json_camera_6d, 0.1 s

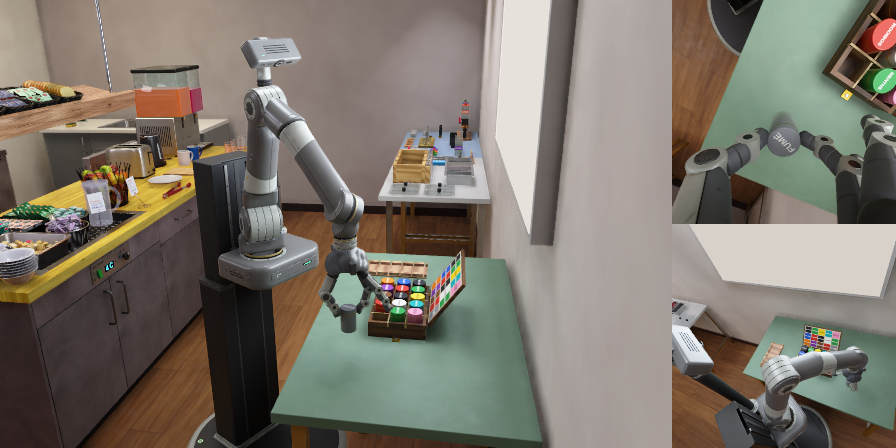R 32 224 1524, 5 95 32, 96 -13 25, 37, tips 0 -32 176, 30 106 171, 0 29 178, -30 103 173. Base. Camera 864, -3 -94 -33
{"arm": {"position": [0.032, 0.224, 1.524], "rotation": [-0.280, -0.298, 0.913, 0.959, -0.132, 0.251], "gripper": 0.037, "thumb": [0.000, -0.032, 0.176], "index": [0.030, 0.106, 0.171], "middle": [0.000, 0.029, 0.178], "ring": [-0.030, 0.103, 0.173]}, "base": [0.000, 0.000, 0.000]}

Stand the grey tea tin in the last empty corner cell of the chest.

{"arm": {"position": [0.051, 0.214, 1.549], "rotation": [-0.616, -0.236, 0.752, 0.787, -0.236, 0.571], "gripper": 0.022, "thumb": [0.000, -0.022, 0.174], "index": [0.030, 0.101, 0.174], "middle": [0.000, 0.014, 0.174], "ring": [-0.030, 0.098, 0.176]}, "base": [0.000, 0.000, 0.000]}
